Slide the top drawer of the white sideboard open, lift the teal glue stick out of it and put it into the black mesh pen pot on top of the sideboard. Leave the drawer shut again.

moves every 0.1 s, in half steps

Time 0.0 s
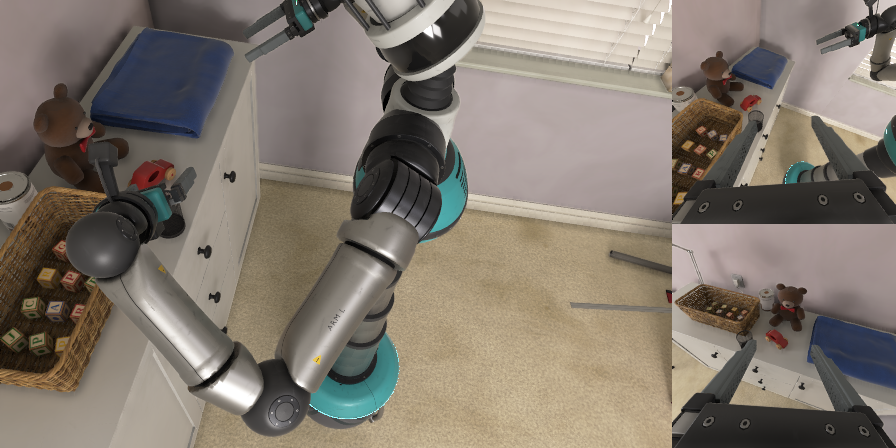C553 R465642472418555485483502599080e558657499 L445638370497552585593471522080e493649294

hold
E497509
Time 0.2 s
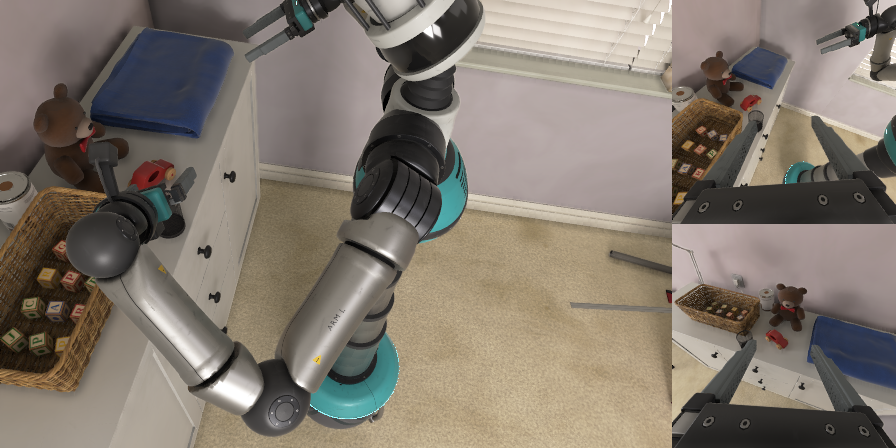C553 R465642472418555485483502599080e558657499 L445638370497552585593471522080e493649294

E489528
E482547
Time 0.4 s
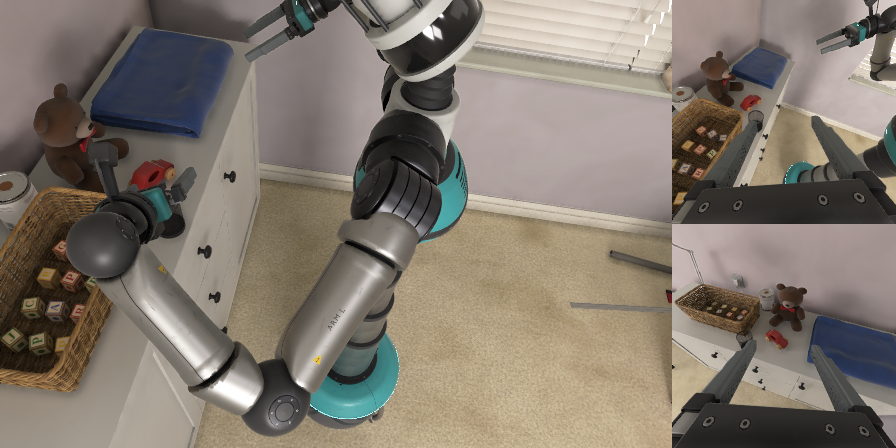C553 R465642472418555485483502599080e558657499 L445638370497552585593471522080e493649294

E481550
hold
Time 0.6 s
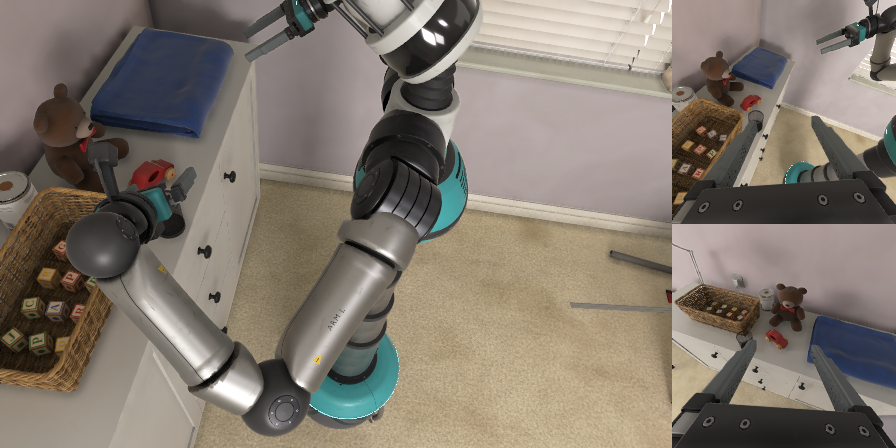C553 R465642472418555485483502599080e558657499 L445638370497552585593471522080e493649294

hold
hold
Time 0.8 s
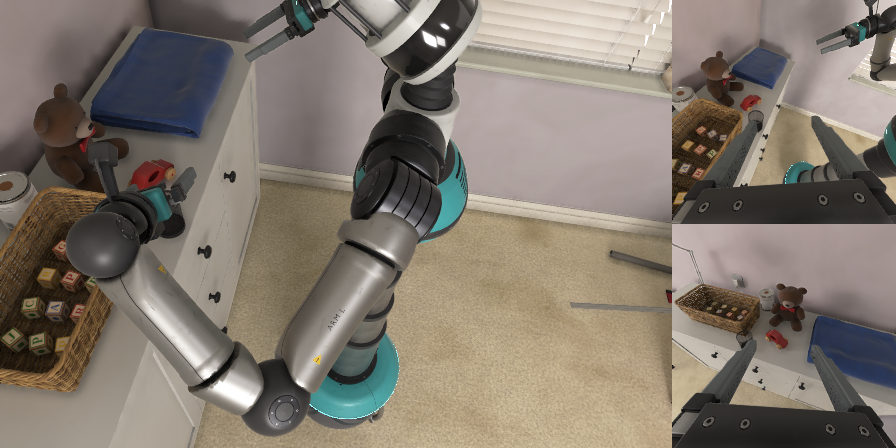C553 R465642472418555485483502599080e558657499 L445638370497552585593471522080e493649294

hold
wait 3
R500502500 L500502500
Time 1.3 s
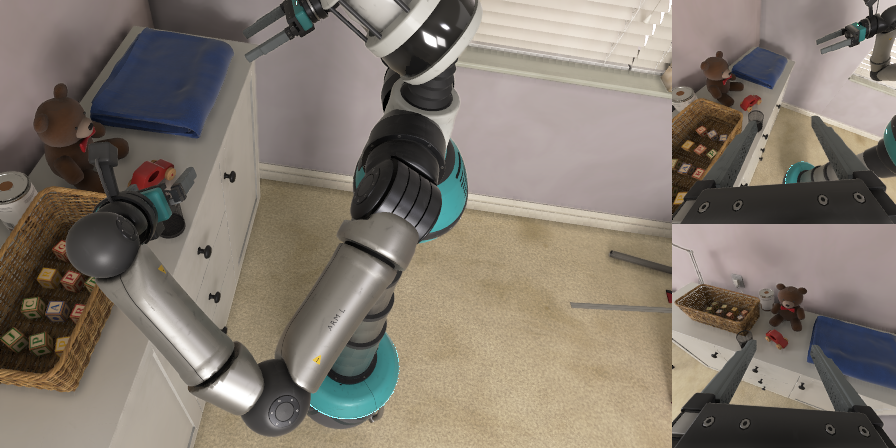C553 R465642472418555485483502599080e558657499 L445638370497552585593471522080e493649294

R500512500e500512500 L500512500e500512500
R500528500e500530500 L500528500e500530500
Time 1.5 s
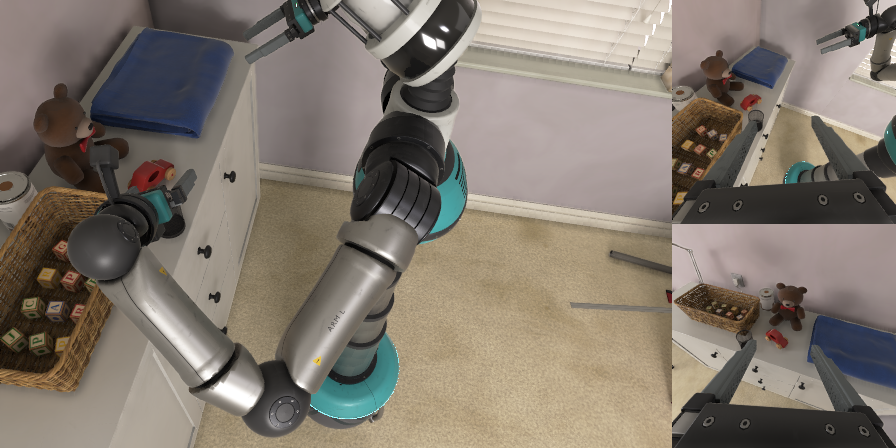C553 R465644472418555485483502599080e559659499 L445640370497552585593471522080e494650294

R500544500e502544498 L500544500e502542500
R500552500e505550495 L500552500e504548499
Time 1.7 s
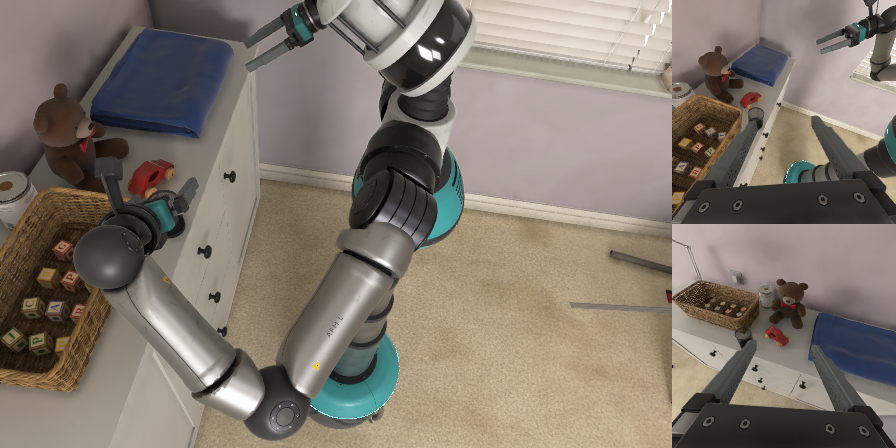C553 R465650472418555485483502599080e559663498 L445645370497552585593470522080e494654294

R500550500e503548495 L500550500e504546499
R500544500e500544498 L500544500e500542500
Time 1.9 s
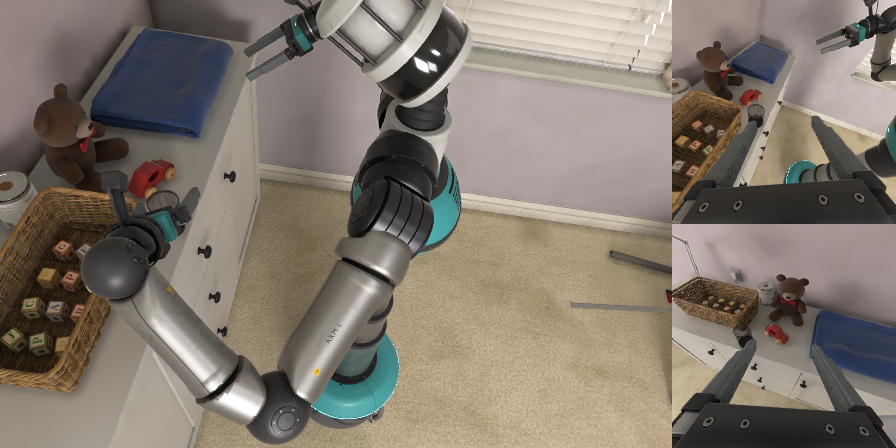C553 R465655472418555485483502599080e559669498 L445651370497552585593471522080e494660294

R500538500e498538502 L500538500e498540500
R500530500e495530507 L500530500e494536499
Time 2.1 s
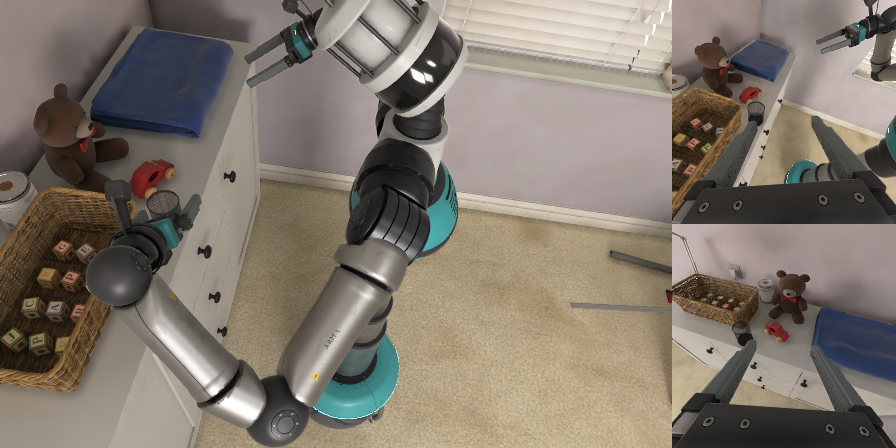C553 R465659472418555485483502599080e559673498 L445655370497552585593471522080e494664294

Re495516507 L500514500e494520499
hold
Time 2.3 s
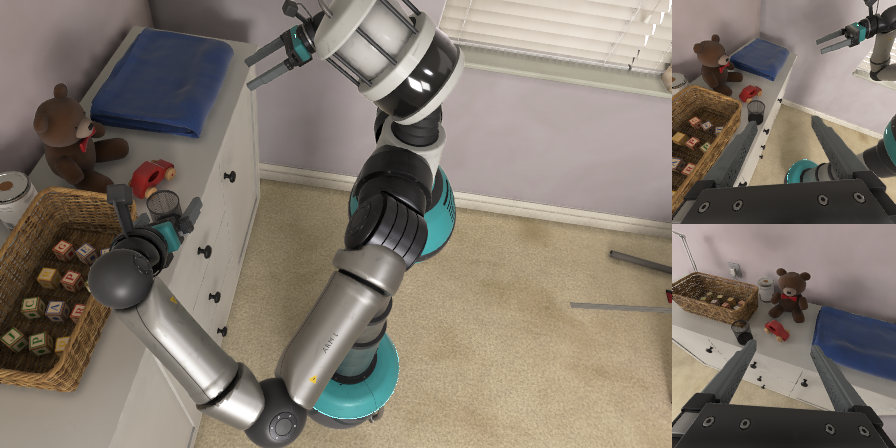C553 R465660472418555485483502599080e558675499 L445655370497552585593471522080e493667294

hold
hold
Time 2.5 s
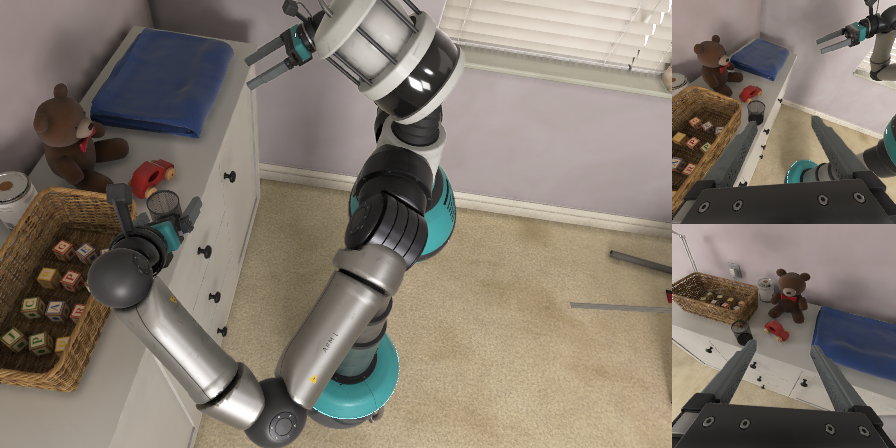C553 R465660472418555485483502599080e558675499 L445655370497553585593471522080e493666294

hold
R495530493493500493500
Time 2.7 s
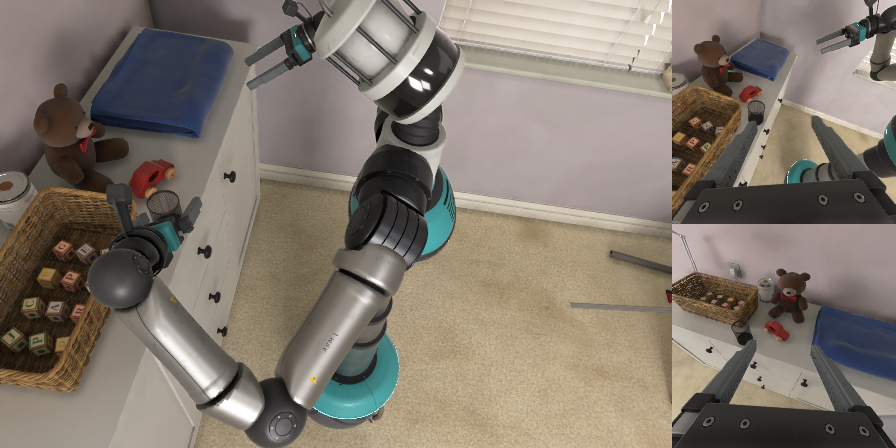C553 R465660472418556485483503599080e558675499 L445655370497552585593471522080e493666294

R487562484483502487500
R481588477478502482500
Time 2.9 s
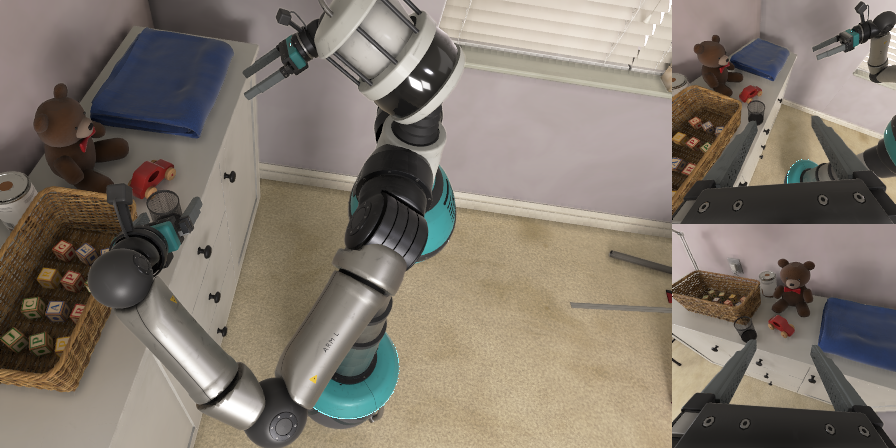C553 R463668470422559481484511598080e559677498 L445655370497552585593471522080e493666294

R480600471476502480500
R483604467478504482500
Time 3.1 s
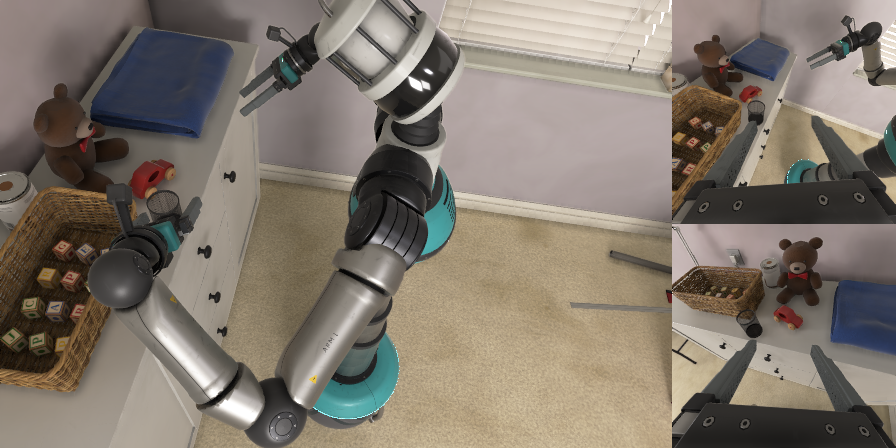C553 R461680467426563476486521597080e559680495 L445655370497552585593471522080e493666294

R485604464481504485496
R488604460486504491500
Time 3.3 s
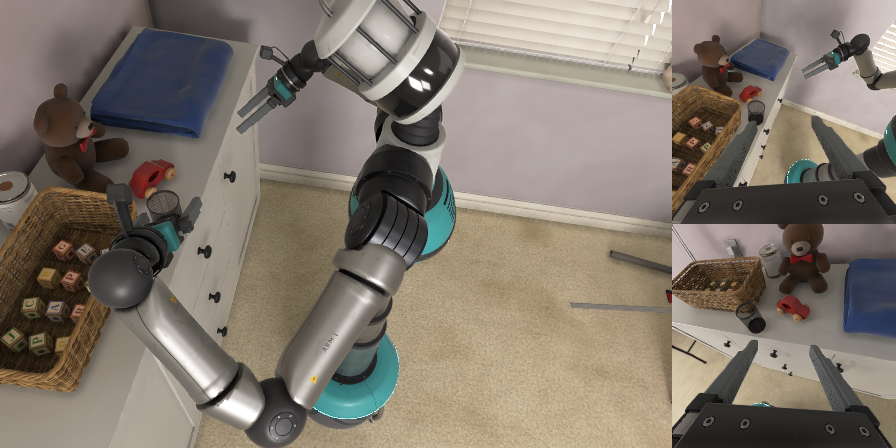C553 R459691463429565473489528595076e559685491 L445655370497552585593471522080e493666294

R489602457491506494500
R491600457493506497500
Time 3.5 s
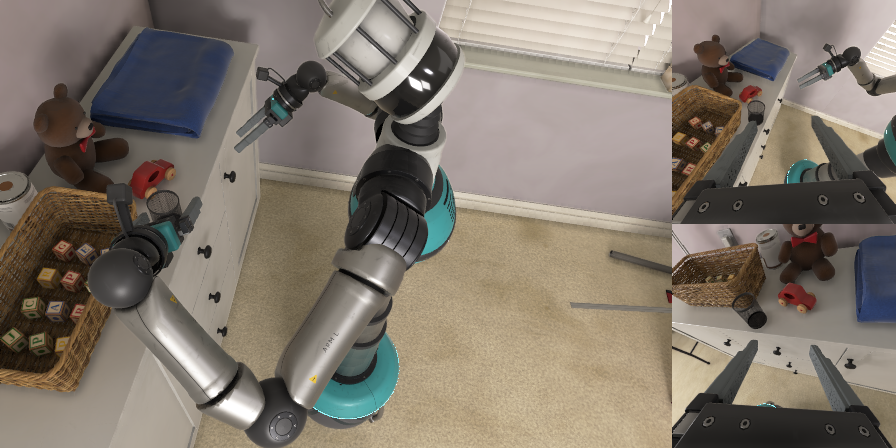C553 R458702458429565472492531595076e561690486 L445655370497553585593471522080e493666294

R489598457496506499495
R491600457495508497500
